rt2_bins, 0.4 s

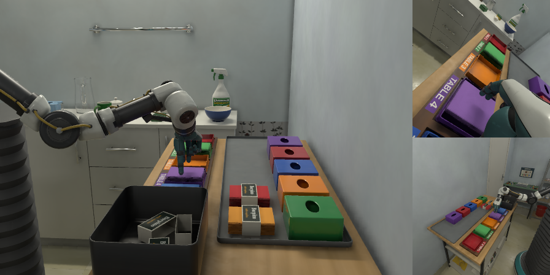R 582 -238 81, 0 -1 -100, 50 87 0, 92, tips 15 -7 124, 24 99 125, 6 100 126, -10 40 66, -22 39 59. Base. Camera 174 -1282 486, 41 87 -28, 91 -42 -1

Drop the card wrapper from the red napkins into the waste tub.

0 130 119 129 128 129 129 11 128 128 128 128 128 128 128 128 128 128 128 128 128 128 128 128 128 128
